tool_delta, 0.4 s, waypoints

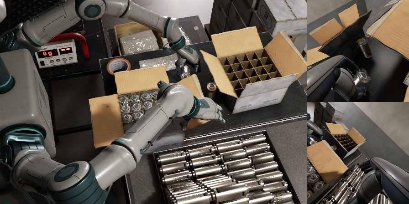R 141 906 578, 0 100 0, 90 0 44, 93, tips 15 -10 122, 21 103 119, 4 105 123, -13 105 119, -28 101 98. L 134 1092 917, -11 98 -18, -98 -9 15, 32, tips 15 -20 122, 24 -67 123, 6 -68 122, -8 -28 67, -17 -30 58. Camera 1147, 0 81 58, 100 0 0

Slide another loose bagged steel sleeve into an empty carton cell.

R500500500500500500500 L484501484505534495486t502479494i498512497m499512496r500500497l500499499
